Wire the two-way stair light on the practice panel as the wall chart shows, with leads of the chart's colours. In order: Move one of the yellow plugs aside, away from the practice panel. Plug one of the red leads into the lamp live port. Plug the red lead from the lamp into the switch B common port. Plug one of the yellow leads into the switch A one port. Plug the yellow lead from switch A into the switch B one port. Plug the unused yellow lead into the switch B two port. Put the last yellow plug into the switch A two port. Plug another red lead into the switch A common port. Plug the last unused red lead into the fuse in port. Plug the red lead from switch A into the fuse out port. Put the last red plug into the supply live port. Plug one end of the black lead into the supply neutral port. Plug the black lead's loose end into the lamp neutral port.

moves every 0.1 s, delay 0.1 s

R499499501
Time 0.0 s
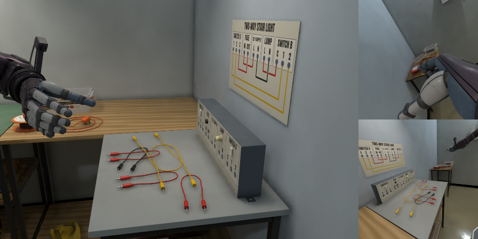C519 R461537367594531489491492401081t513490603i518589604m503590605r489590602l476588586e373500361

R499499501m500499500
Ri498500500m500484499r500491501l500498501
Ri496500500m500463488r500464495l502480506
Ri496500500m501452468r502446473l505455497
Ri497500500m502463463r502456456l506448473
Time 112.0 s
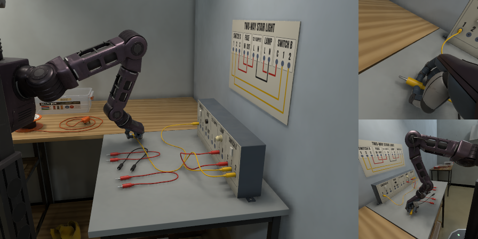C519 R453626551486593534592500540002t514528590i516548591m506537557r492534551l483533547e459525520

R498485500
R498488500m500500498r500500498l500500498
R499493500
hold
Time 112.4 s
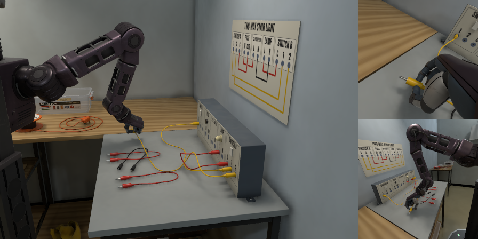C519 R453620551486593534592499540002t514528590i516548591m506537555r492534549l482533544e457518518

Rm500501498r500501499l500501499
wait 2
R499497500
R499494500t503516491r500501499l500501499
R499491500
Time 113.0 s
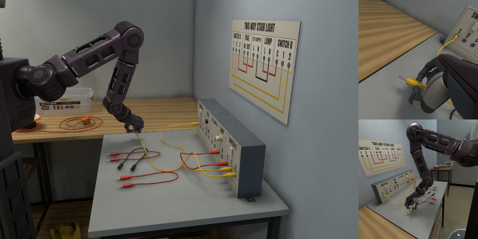C519 R453619551486593534592500540002t514528590i516548591m506538552r492535548l482534543e457517518

R499489500
R499488500e498489492
R499489500e498490492
R499490500e497491494
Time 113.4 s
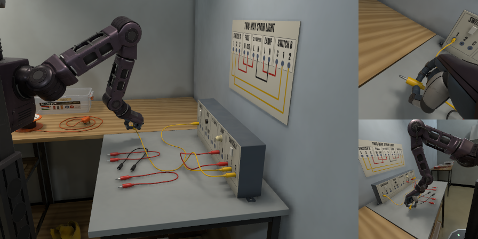C519 R453615551486593534592500540002t515528590i516548591m506538552r492536547l482535542e455513516

R499492500e496492497
hold
hold
hold
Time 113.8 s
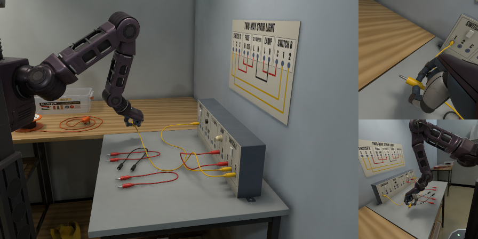C519 R453612551486593534592500540002t515528590i516548591m506538552r492536547l482535542e454510514

R499497500
R499491500e500492499
R499482500e500483499
R499475500e500476499
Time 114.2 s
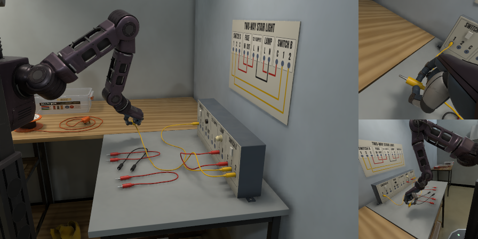C519 R453609551486593534592500540002t515528590i516548591m506538552r492536547l482535542e454506514

R499472500e498472498
R499475500e499476498
R499478500e500479499
R499479500e501480500
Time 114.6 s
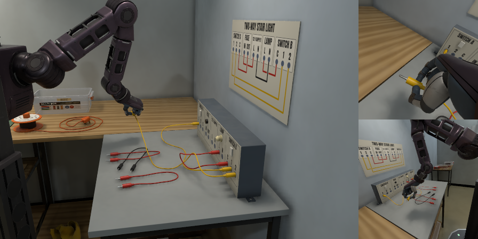C519 R453599551486593534592499540002t515528590i516548591m506538552r492536547l482535542e453498514

R499483500e504484502
R499490500e505492502
Re503498501
hold
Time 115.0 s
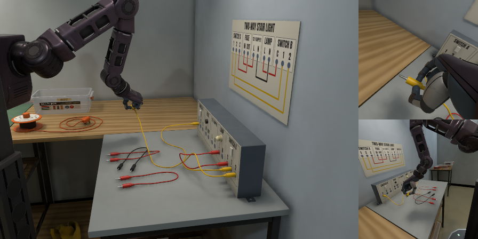C519 R453594551486593534592500540002t515528590i516548591m506538552r492536547l482535542e454491514

hold
hold
R501500500501502502500
R505500499501505505500
R512501499502509509500
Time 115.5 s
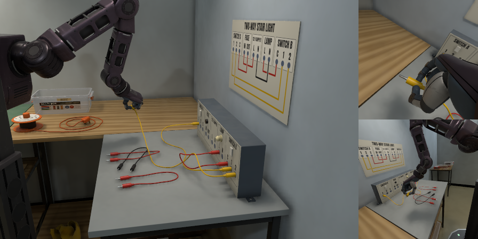C519 R454594551485593535592500539002t515528590i516548591m506538552r492536547l482535542e454491514

R518502499503513513500
R525502499504518517500
R529502498504522520500e505499482
R531501498502524520500
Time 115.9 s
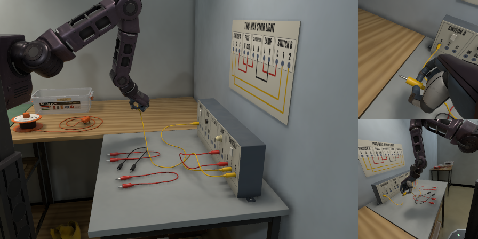C519 R461595551476587542596516522002t515528590i516548591m506538552r492536547l482535542e458492506

R532500498501525519500
R533500499499527518500
R534501498498528517500
R535500499496529514500
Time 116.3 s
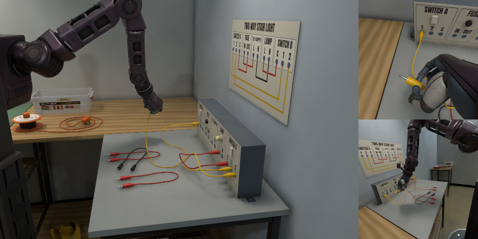C519 R474595551469579554590543489002t515528590i516548591m506538552r492536547l482535542e458491504

R533499499495529511500
R529499501495527508500
R526499501495525506500e484510539
R525500501496526504500e492513527
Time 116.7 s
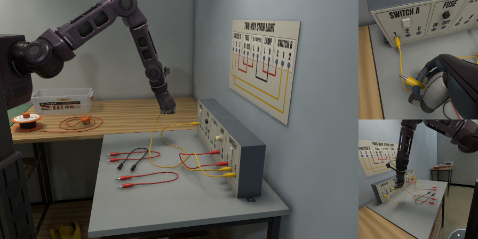C519 R489595551479577560569555453002t515528590i516548591m506538552r492536547l482535542e452491518

R527500500495529502500e499515517
R529500499495531501500e502517513
R528500499496532500500e502518512
R523500499497530499500e502517511
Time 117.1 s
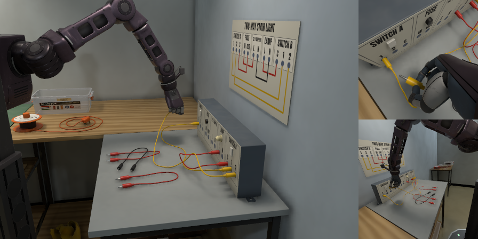C519 R501596551499581559542554427002t515528590i516548591m506538552r492536547l482535542e449496527

R518499499498526498500e502515509
R513499499499520498500e502513507
R508499499499513498500e501509504
R504499499499507499500e501506502
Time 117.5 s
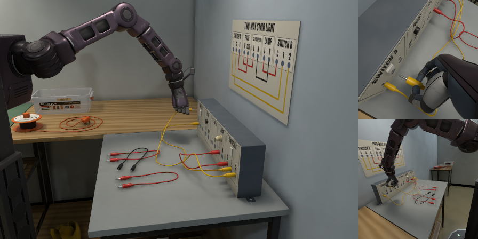C519 R510596551521583552513550415002t515528590i516548591m506538552r492536547l482535542e450502531

R501499499e501503501
hold
hold
hold
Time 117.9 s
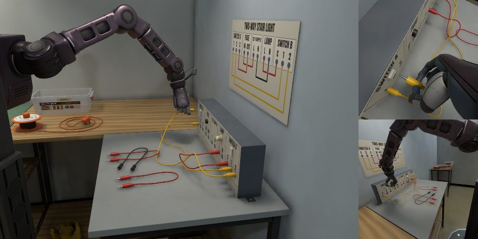C519 R512596551525583550508550414002t515528590i516548591m506538552r492536547l482535542e450504531

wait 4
R498500499
R498506499e501508499
R499515500e501517499
R499523500e502524499
R499527500e502527500
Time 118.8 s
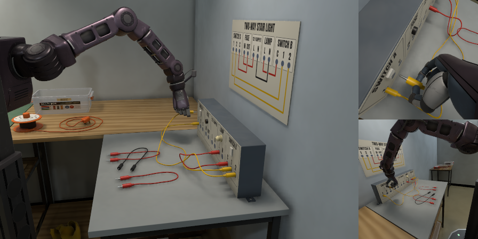C519 R511599551525583550508550414002t515528590i516548591m506538552r492536547l482535542e450507531

R499526499e502526500
R499521499e501523500
R499518499e500521499
R499515499e499519499
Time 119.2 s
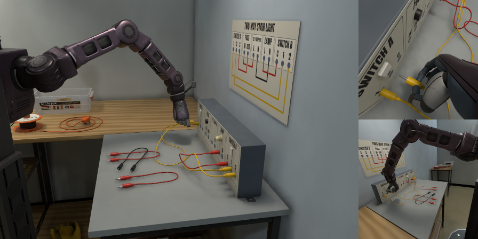C519 R511610551525583550508550414002t515528590i516548591m506538552r492536547l482535542e450517532

R499510500e499513498
R499503500e500506499
hold
hold
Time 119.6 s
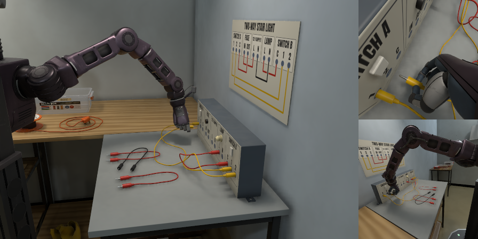C519 R512615551525583550508550414002t515528590i516548591m506538552r492536547l482535542e450522531

hold
hold
R501500500501499500500
R503500500
R506500501500497500500e508505493
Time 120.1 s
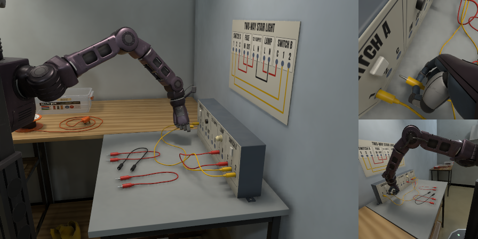C519 R512615551524583550509550414002t515528590i516548591m506538552r492536547l482535542e450522531

R508500501500496500500e510506491
R509500501500497500500e510506490
R508499501
R505499501500499500500
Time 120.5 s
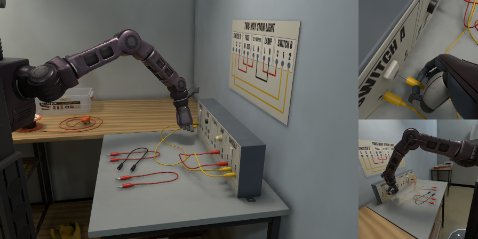C519 R515615551522583552512550414002t515528590i516548591m506538552r492536547l482535542e454524528

R502499501
hold
hold
R502500500t503522486i504479483e505503494
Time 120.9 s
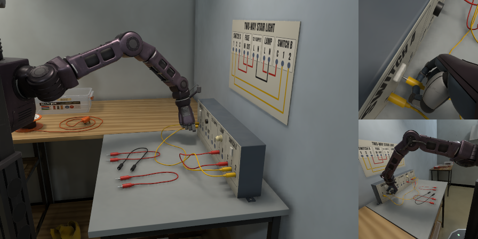C519 R517615552521583552513550414002t515528590i516548591m506538552r492536547l482535542e455525527

R504500500t504524484i505478481e507504492
R506499501t504525483i505476480e507506494
R507498502i506476480r499501500e506506495
R508499502
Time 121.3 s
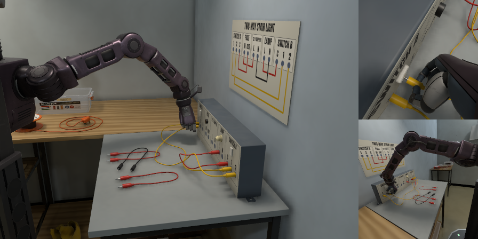C519 R518615552521583552513550414002t514529590i516547591m506538552r492536547l482535542e456526525

R507498502
R508498503
R510498504e506508495
R509499504e506506493
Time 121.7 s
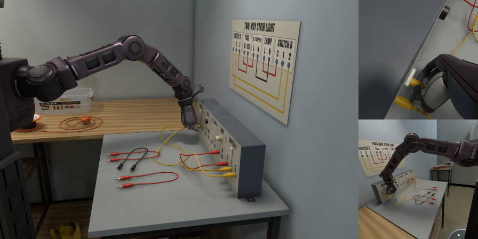C519 R519614552521583551512550414001t513530590i515548592m506538552r491536547l482535542e458528525

Re503504497
hold
hold
hold
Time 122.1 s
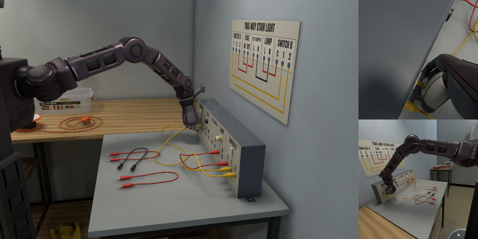C519 R520615553521583551512550414001t513530590i515548592m506538552r491536547l482535542e459529523

R503499502
R501499501
R499500500e502497495
R497500499e503497494
R497500499e503498494
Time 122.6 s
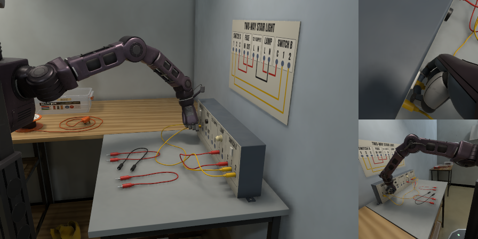C519 R520615553522583552513550414001t514530590i515548592m506538552r491536547l482535542e459528522

R497500498t504524481
hold
hold
Rt503520487i505480486
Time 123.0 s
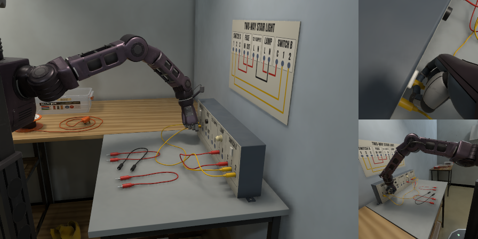C519 R520615552522583552513550415001t515529590i515548592m506538552r491536547l482535542e460527521

Rt501507496i502492496
Rt500499500i500501500
Rt500497500i499503500
Rt500496500i499505500
Rt500495500i499507499m500499504r500498502l500499503
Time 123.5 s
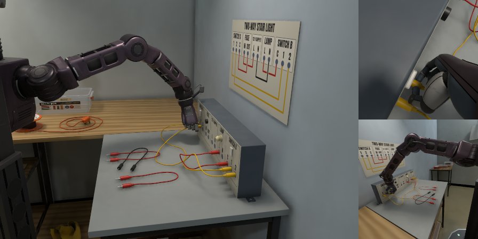C519 R520615552521583552513550414006t515526590i515550592m506538552r491536547l482535542e460527521

Rm500498506r500499502
Rt500499500i500503500m500499507r500498505l501498505
Rt500501500m500500505r500499503l500499502
R498498499i500499500m500500504l501498503
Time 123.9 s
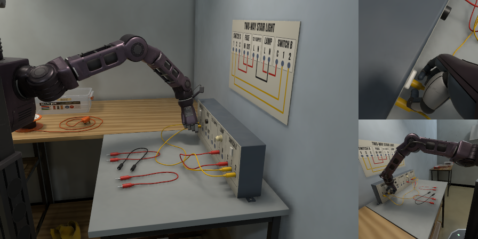C519 R520615552521583552513550414011t515523590i515556592m506536559r491534551l482533546e460527521

R497496498r501499503l501499502
R495493496m500500502
R492490493r500499502e499488492
R487488490500503500500r500500502l500500501e498483490
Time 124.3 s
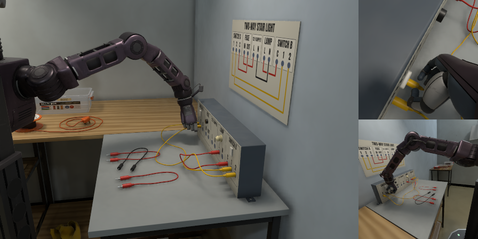C519 R518613551521583552513550414010t515524590i515555591m506536562r492533554l482532549e459525521

R482487488499506500500e495480491
R478489486498511499500e492480495
R474491485497516499500t499498500i499502500l500501501e491482497
R472494485496522500500e491486501
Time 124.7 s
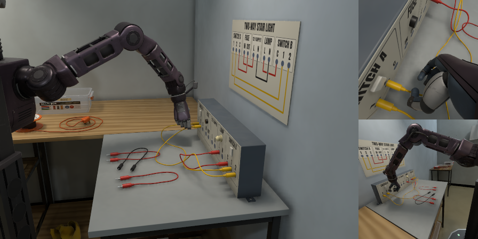C519 R511609546528583548504549413010t515524590i515555591m506536562r492533555l482532549e457517517

R472497485495527501500i500502500e493491503
R474500485495530501500t500499500i500501500e498497501
R474501485495532501500e503501496
R475502485495532501500e508504491
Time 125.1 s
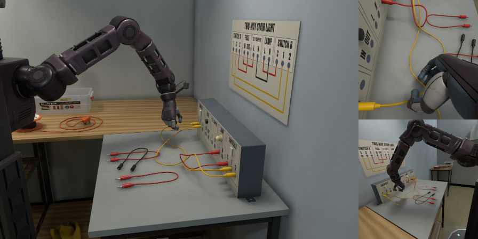C519 R501608539542586529469543415013t514522590i514557591m506536562r492533555l482533550e454512518

R475501484495532502500e511507487
R476501484495533503500e510507488
R475501485495533504500e507506493
R476501485496532504500
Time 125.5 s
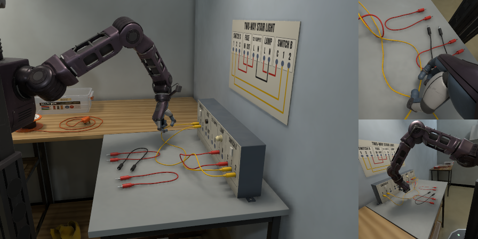C519 R491609531547589501433536435013t514522590i514557592m506536562r492533555l482533550e457514514

R475501485496533504500
R476501484497533505500
R476501484498533505500
R476501484498532505500
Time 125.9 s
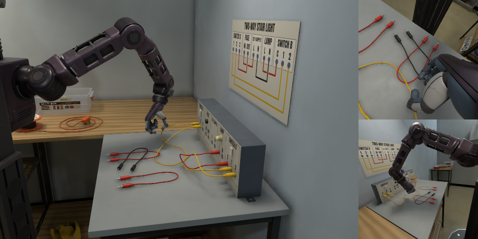C519 R480610523533591474407528477013t514522590i514557592m506536562r492533555l482533550e459514509

R476501484498532505500
R476501484499532506500
R477501483500532506500
R476501483501533506500
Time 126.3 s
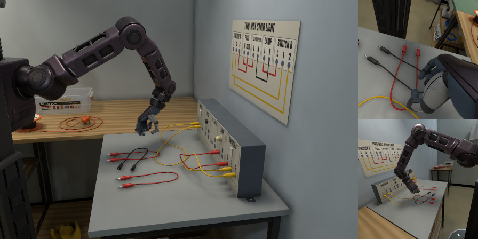C519 R471610517514592463403521515013t514522590i514557592m506536562r492533555l482533550e461514504

R476501483501533505500
R476501483502532505500
R477501483502532505500
R478503484503532505500
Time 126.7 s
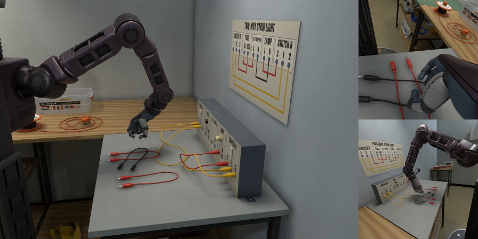C519 R461611510490593464419514558013t514522590i514557592m506536562r492533555l482533550e462512492

R480505485503532505500
R483506488504530504500
R487507490504527504500
R491508493504522503500
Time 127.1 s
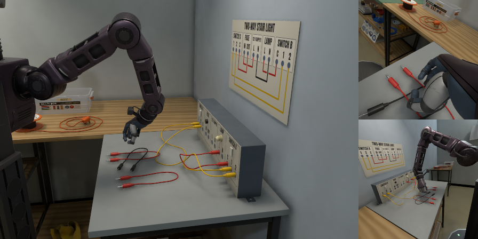C519 R453613505470593478452505588013t514522590i514557592m506536562r492533555l482533550e462511478

R495508496503518502500
R497507499502512501500
R499504500501507501500
R499502500501503500500
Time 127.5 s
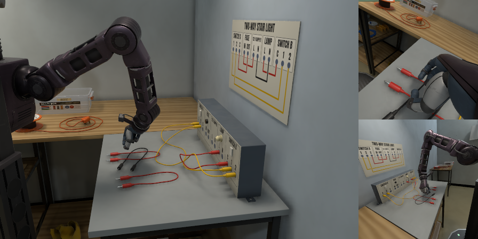C519 R451616503464593490473500596013t514522590i514557592m506536562r492533555l482533550e462514468

hold
hold
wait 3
R500500502
hold
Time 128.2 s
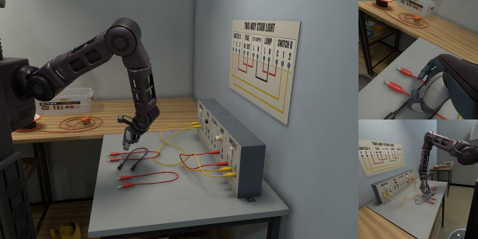C519 R451616503464593491475500597013t514522590i514557592m506536562r492533555l482533550e462515467

hold
hold
R497502500
R494505499500501500500
R489511498
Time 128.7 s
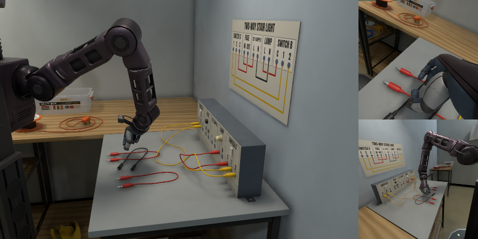C519 R451617504464593491475500597013t514522590i514557592m506536562r492533555l482533550e462515467

R486516497499502500500
R484520496500502500500
R485520496500502500500
R488517497
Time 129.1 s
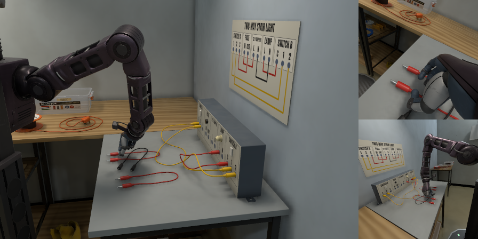C519 R445624502463593492478500597013t514522590i514557592m506536562r492533555l482533550e465522464

R493513499t500505500i500495500
R496508500
R498505501i501495500
R499502501i501495500
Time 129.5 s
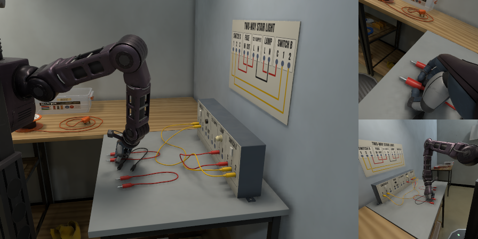C519 R443629501463592492478500598008t514525590i515554592m506536562r492533555l482533550e466526463

Ri501495500
Rt500501500i500495500
Rt501498500i500499500
Rt501505497i501494496m500500499r500501499l500500499
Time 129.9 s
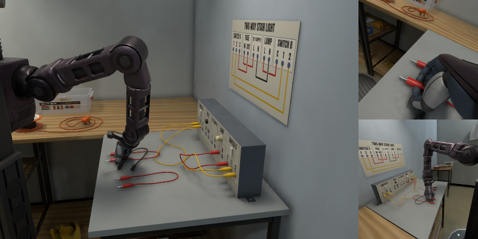C519 R443629501463593492478500598004t514526590i515549592m506536562r492533555l482533550e467527463

Rt502512493i503489492m500500497r500500498l500500498
R499498500t502517491i503486490r500500497l501500498
R499495501i503487492m500500497l501500498
R499491501t502516492i503486491m500500497r500500498l501500498
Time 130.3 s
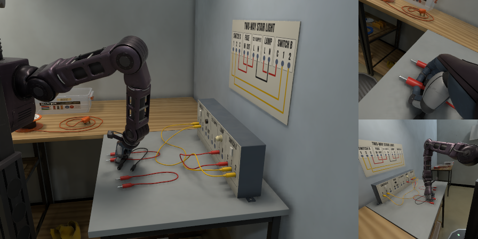C519 R443629501463593492478500598002t515528589i516547590m506537560r492533554l482533549e466526463

R499488501i503485491r500500498l500500498
R499485500m500500497r500500498l500500498
R500484500r500500498l500500498
R499485500
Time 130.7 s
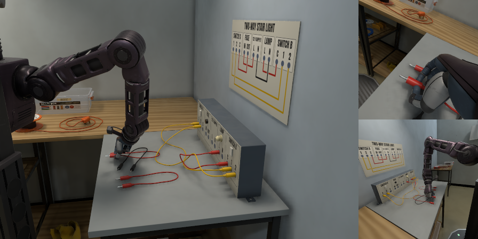C519 R443625501463593492478500598002t515528590i516547591m506537557r492533551l482533546e465522463

R499489501m500500498r500500498l500500498
R499494501
hold
Rm500501499r499501499l500501499
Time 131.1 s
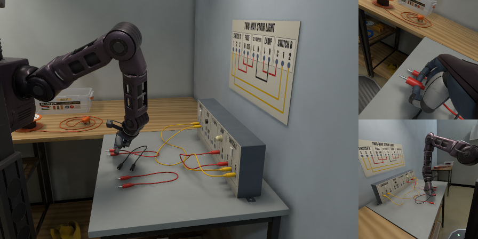C519 R443620501463593492478500598002t515528590i516547591m506537554r492533549l482533544e463517463

hold
hold
R499496500
R500492501m500500499r500501499l500501499
R502488502499497499500
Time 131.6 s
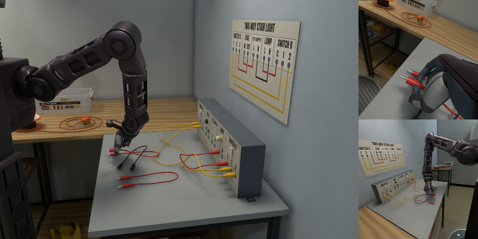C519 R443619501463593492478500598002t515528590i516547591m506538553r491534548l482534543e462517463

R504484504499493499500
R509481507498487499500
R513479511498482499500
R518481514497476498500r500501500
